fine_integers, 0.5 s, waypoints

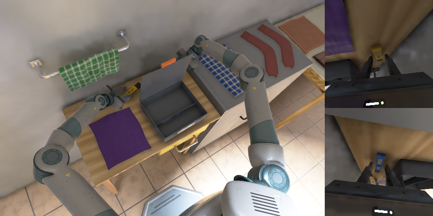R 759 -302 31, 0 67 -75, -100 0 0, 46. L 781 -39 30, 30 -73 -61, 95 27 13, 46. Base. Camera 200 199 1054, 35 -31 -89, -51 -85 9
75928,-30236,3100,-17921,18003,6871,4632,78070,-3878,3024,14345,17822,-5448,4612,0,0,0

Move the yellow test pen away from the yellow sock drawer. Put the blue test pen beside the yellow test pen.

75871,-29164,1949,-17898,18012,6859,4632,78454,-4852,2253,14342,17807,-5414,4612,-1,1,2
